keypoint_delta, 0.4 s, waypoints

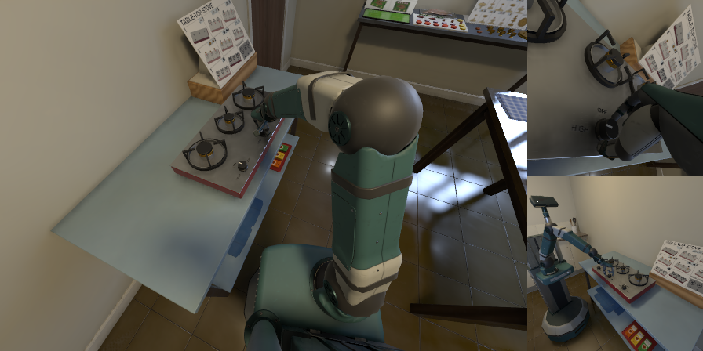R -2 554 583, 18 97 13, -58 -1 82, 25, tips 15 19 124, 15 75 125, 6 43 74. Base. Camera 658, 0 84 54, 100 0 0

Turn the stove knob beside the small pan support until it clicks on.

R485515463536471584522471557t500501500m500500500 B500500500
